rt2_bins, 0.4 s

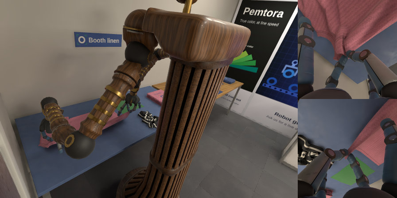R 411 -44 963, 13 -1 -99, 99 -6 13, 0, tips 0 -10 179, 116 0 177, 1 10 179, -116 0 177. L 476 542 927, 12 0 -99, -6 -100 -1, 0, tips 0 8 178, 123 0 175, 0 -11 179, -116 0 177. Base. Camera -415 738 1703, 56 -69 -47, -72 -68 14

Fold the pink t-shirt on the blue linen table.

0 92 131 99 130 139 128 255 128 128 128 128 128 128 128 128 128 128 128 128 95 130 102 129 138 129 255 128 128 128 128 128 128 128 128 128 128 128 128 128 128 128
